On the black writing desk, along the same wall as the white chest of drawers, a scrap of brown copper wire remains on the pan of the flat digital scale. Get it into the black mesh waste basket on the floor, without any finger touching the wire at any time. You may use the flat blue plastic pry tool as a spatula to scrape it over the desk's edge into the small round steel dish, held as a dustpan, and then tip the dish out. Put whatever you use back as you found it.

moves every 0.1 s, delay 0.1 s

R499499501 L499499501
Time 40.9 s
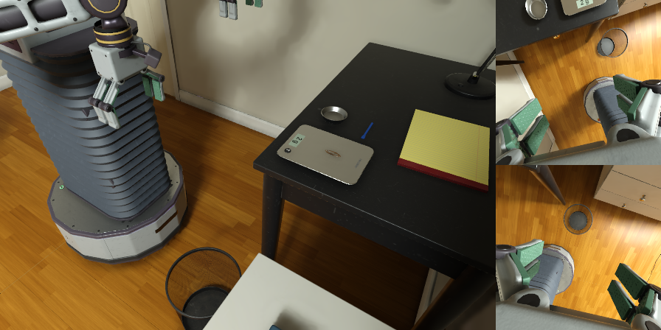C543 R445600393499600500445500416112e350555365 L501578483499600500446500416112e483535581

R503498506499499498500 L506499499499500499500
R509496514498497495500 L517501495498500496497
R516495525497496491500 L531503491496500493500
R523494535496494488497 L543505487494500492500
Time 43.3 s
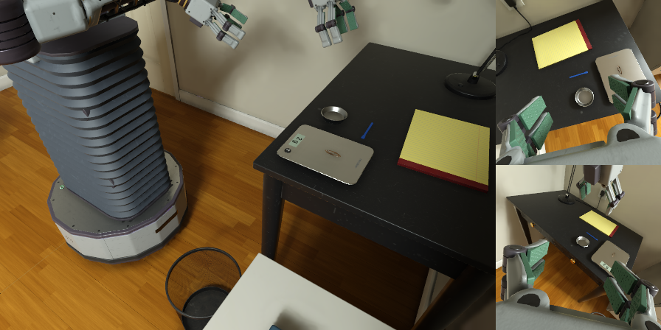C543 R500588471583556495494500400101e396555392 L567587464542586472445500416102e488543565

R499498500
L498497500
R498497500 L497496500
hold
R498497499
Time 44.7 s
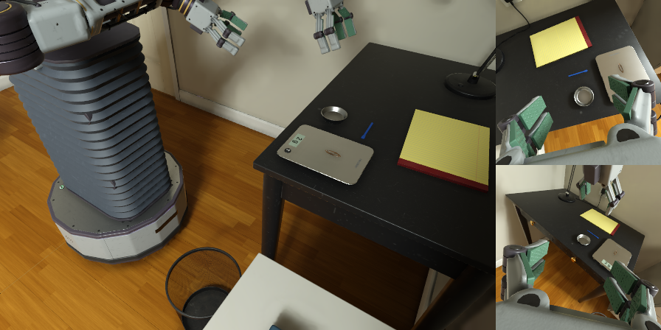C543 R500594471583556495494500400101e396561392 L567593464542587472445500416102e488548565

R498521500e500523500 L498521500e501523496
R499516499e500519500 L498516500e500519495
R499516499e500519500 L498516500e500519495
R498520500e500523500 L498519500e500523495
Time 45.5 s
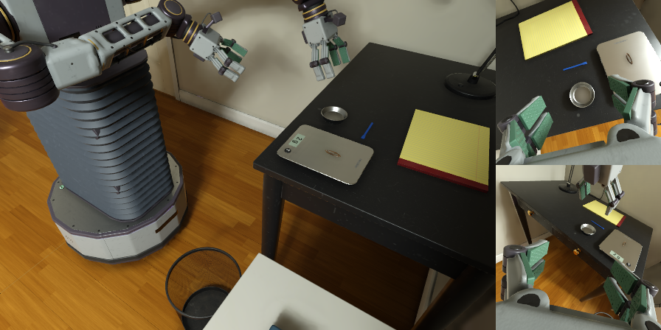C543 R500613471583556495494500400101e396580392 L567612464542587472445500416102e488567565

R498519500e500523500 L498519500e500522495
R499521500e500524500 L498520500e501524495
R499521500e500524500 L499520500e501524495
R499518500e500522500 L499518500e501523495
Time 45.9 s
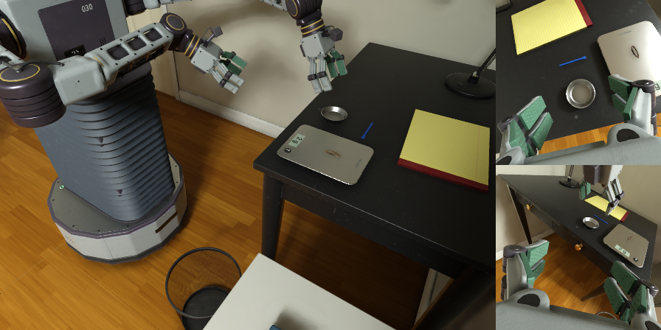C543 R500623471583556495494500400101e396590392 L566622464542586472445500416102e488576565

R499514500e500519500 L498514500e500520495
R499508499e500514500 L498508500e500514496
R498502499 Le501508495
hold
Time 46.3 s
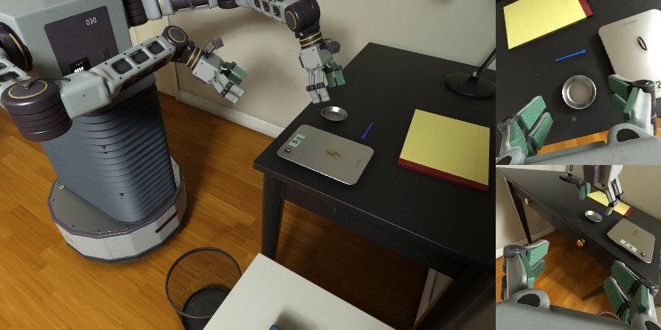C543 R500630471583556495494500400101e396598392 L566629464542587473445500416102e487585565

L498499500
hold
L499500500
R499499500 L499500500
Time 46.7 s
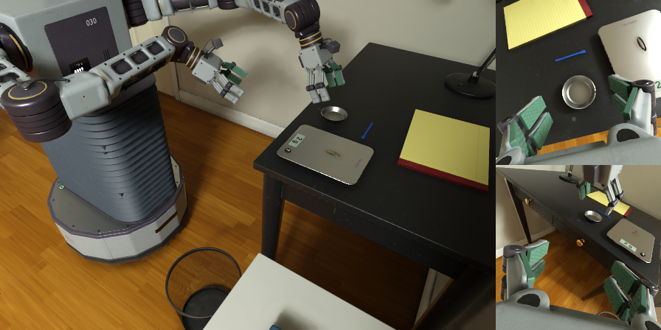C543 R500630471583556495494500400101e396598392 L566629464542586472445500416102e488585565

L501506499
L503514498
L504520497
L504522496
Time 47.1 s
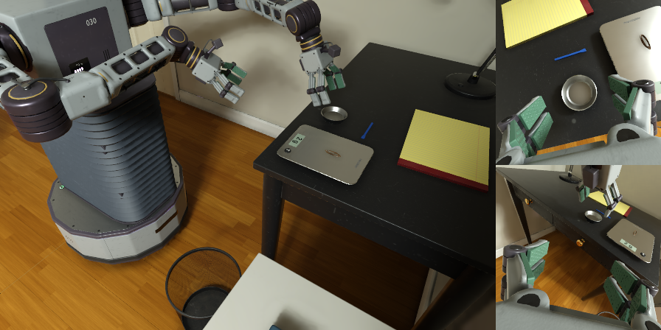C543 R500630471583556495494500400101e396598392 L567633464542587473445500416102e488586564

L503519497
L503514498
L502511498e501503491
L502509498
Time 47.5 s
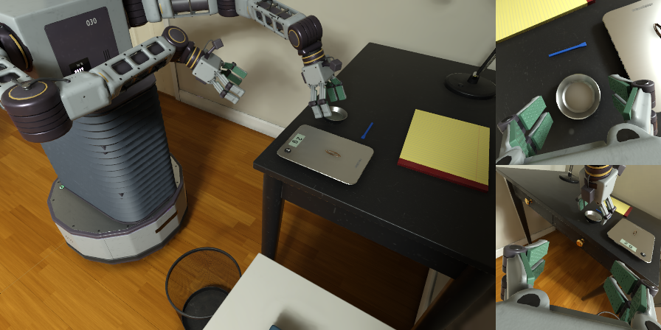C543 R500630471583556495494500400101e396598392 L570641463542587472445500416102e488590562

L501504498
hold
hold
L498497501500500500466
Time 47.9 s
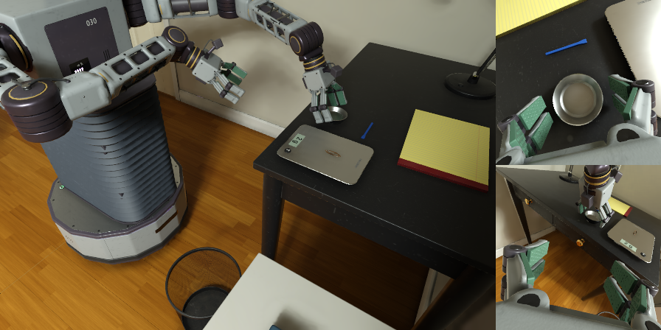C543 R500630471583556495494500400101e396598392 L571645462542587472445500416102e488591560

R499499500
hold
hold
hold
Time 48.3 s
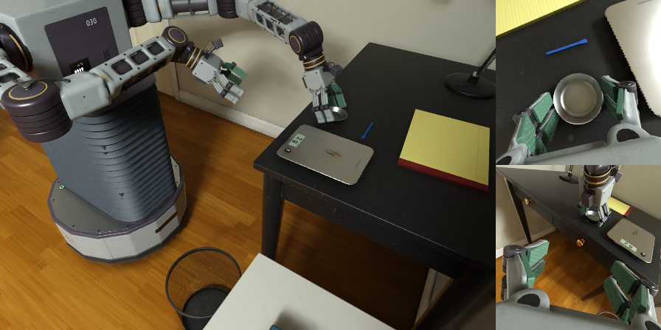C543 R500630471583556495494500400101e396598392 L570644462542587472445500416077e488591561

hold
L498498500
L493492502
L486487506
L476487511
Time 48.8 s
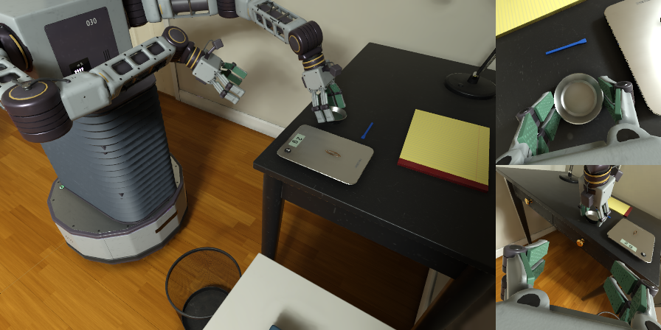C543 R500630471583556495494500400101e396598392 L569644463542587473445500416077e488590562

L470493514
L473499512
L481504509
L487508506
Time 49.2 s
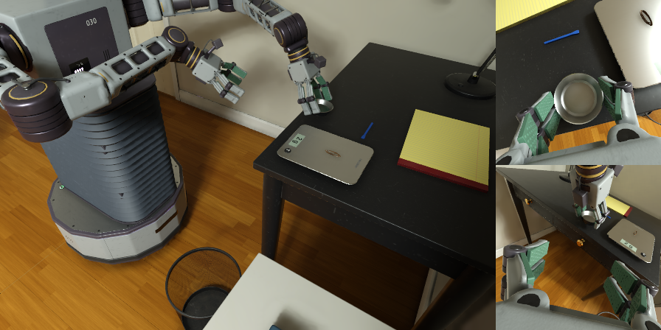C543 R500630471583556495494500400101e396598392 L558641468542586472445500416077e487589573

L491508504501500500525
L495504501e500499499
L497499500500500500500
hold
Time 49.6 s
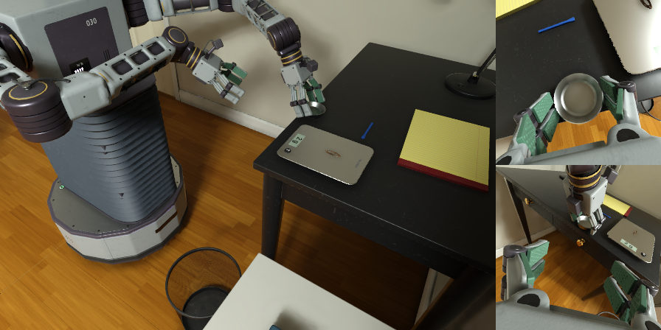C543 R500630471583556495494500400101e396598392 L555644469542587473445500416087e487590576

hold
hold
L499499500
hold
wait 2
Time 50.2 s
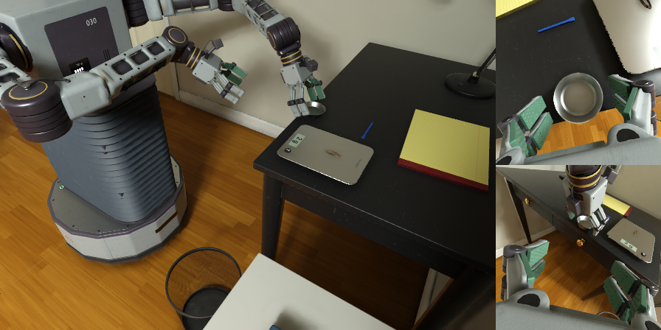C543 R500630471583556495494500400101e396598392 L555644470542587473445500416102e487589576

L498487500
L498475500499499500497
L501468499497497501500
L505468497495494502488
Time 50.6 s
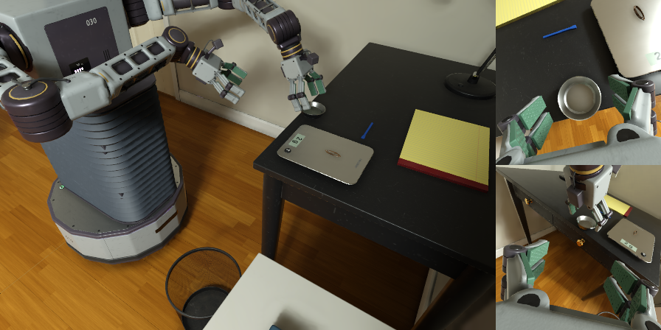C543 R500630471583556495494500400101e396598392 L555638470542586472446499416100e486588576

L510477494493490503500
L513489492491488503491e502498488
R503499499 L515496492490487503500
R506498500 L515497492489486503492
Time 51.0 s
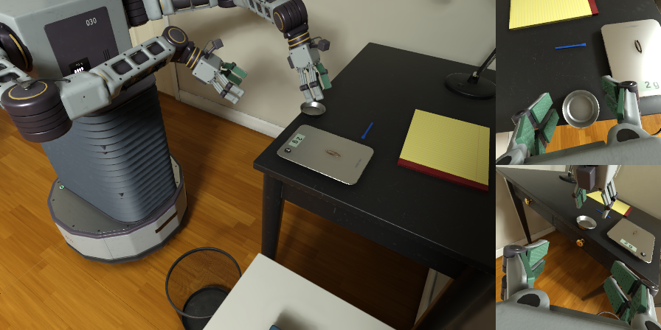C543 R500630471583556495494500400101e396598392 L560630467543585469461486409083e487586573

R511498500 L514498491489486504500
R515498499 L515498491489487504492
R519498498 L515498491489487503500
R522498499 L515498491489486503492
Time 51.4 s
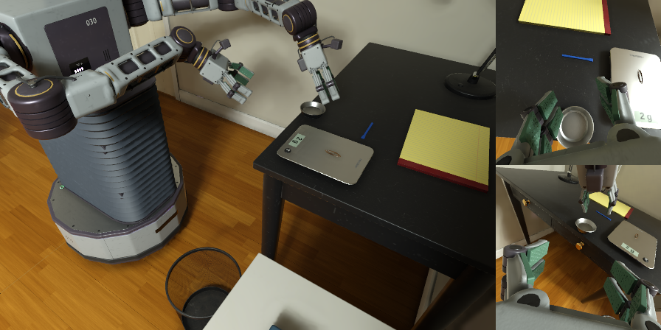C543 R507630471583556495494500400101e398598394 L567630463545582464482469407068e487588569

R523498499 L515498492489486503500
R524498498 L514498492490487503492
R524498498 L514498491490487503500e501502484
R523498499 L515497491489487503492
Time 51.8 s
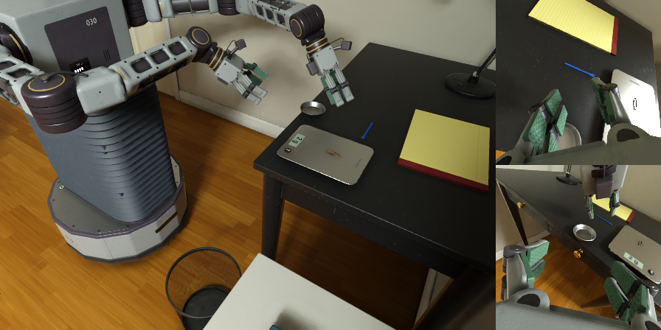C543 R518630470583556495494500400101e402598399 L575630459548579461503454411054e488590564

R523498498 L515497492489487503500
R524498499 L515498492490486504493
R524498499 L515498492490486503500
R523498498 L514499492489487503492
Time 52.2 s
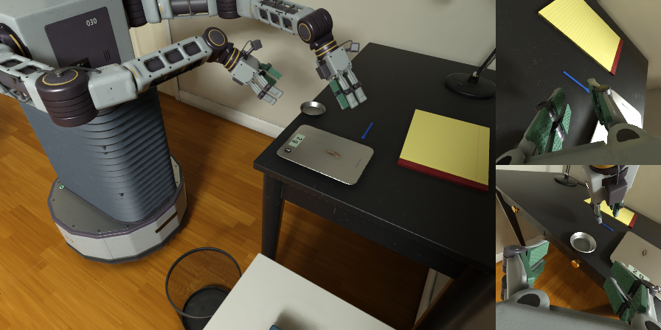C543 R529630470583556495494500400101e406598405 L582630456552575459524441423040e488591558

R523498498 L515499492489487503500
R523498499 L515498491490486503490
R520498499 L515501491490486503500
R517498499 L515505491489486503500
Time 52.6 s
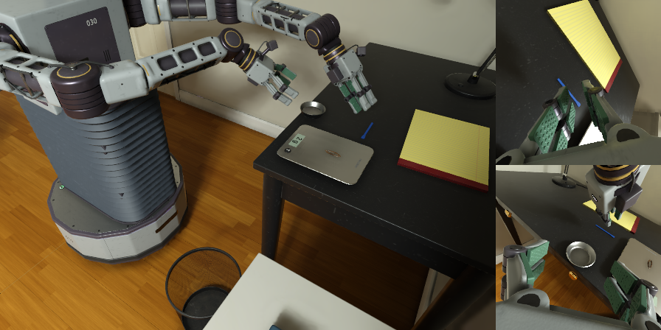C543 R540630469582556495494500400101e410598413 L590630452557571459542432440023e488593551

R514498498 L517512491490487503500
R511498499 L517516491491488503500
R507498499 L512517492493491502500
R504498500 L507513495496494501500
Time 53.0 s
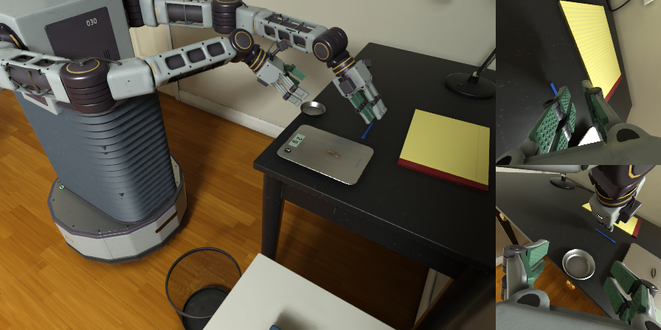C543 R546630469583556495494500400101e413598418 L598637448561569460555427459023e486597539

L502506499498497500500
R499498500
hold
L497498500
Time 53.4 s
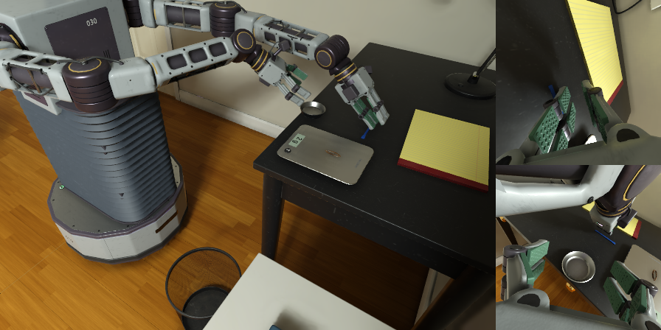C543 R548630469583556495494500400101e413598420 L600640447562568460557426464023e485599534

hold
hold
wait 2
L497497502
L496497502
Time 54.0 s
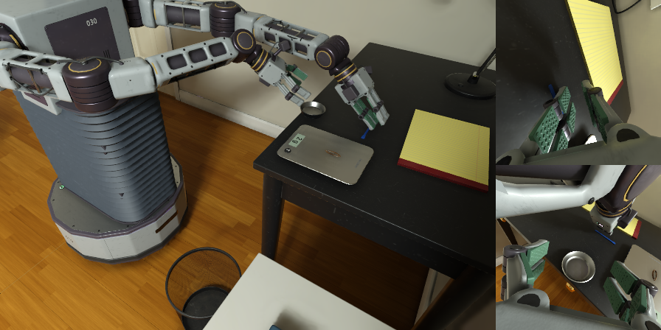C543 R547630469583556495494500400101e413598420 L600640447562568460557426463023e485599533

hold
hold
hold
R503504498
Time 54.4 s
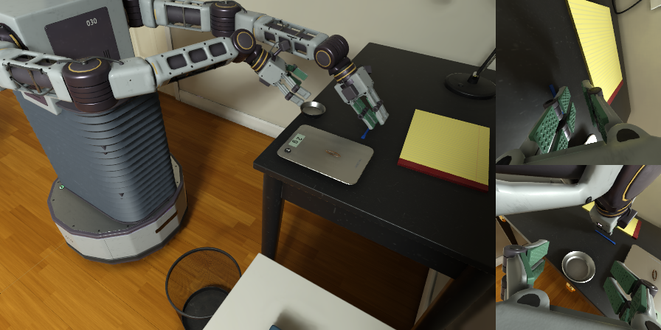C543 R548630469583556495494500400101e413598420 L599640447562568460557426464023e485599534

R509510496
R513515495
R514516494
R512515495
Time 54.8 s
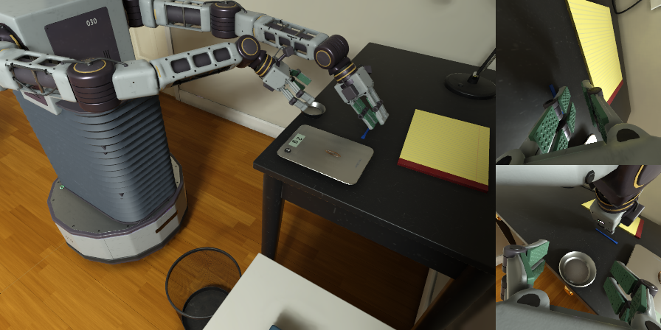C543 R552635467583556495494500400101e414600423 L599640447562568460557426464023e485599534

R509512496
R507509499
R505507499
hold
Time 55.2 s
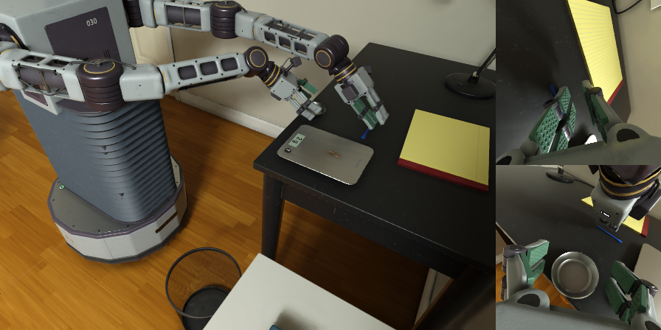C543 R557641466583556495494500400101e416603430 L599640447562568460557426463023e485599534

hold
R498498500500500500467
hold
hold
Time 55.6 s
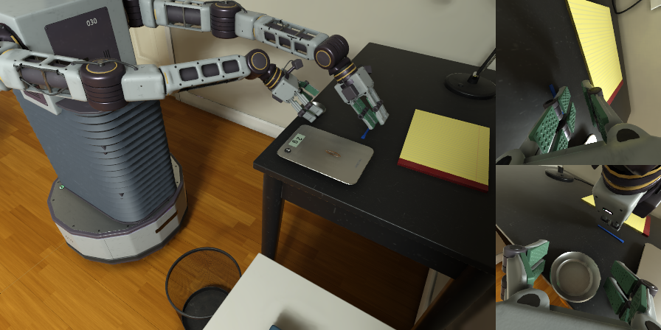C543 R558642465583556495494500400100e416604431 L599640447562568460557426463023e485599534

hold
hold
hold
R497496500
R494489501
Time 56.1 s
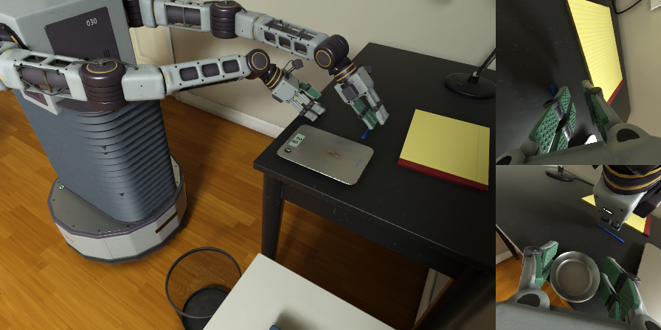C543 R558642466583556495494500400077e416604431 L599640447562568460557426464023e485599534

R489481502500502499500
R478484503500505500500
R469491502500508500500e495498481
R464496502500510500500e494502481 Le497499493
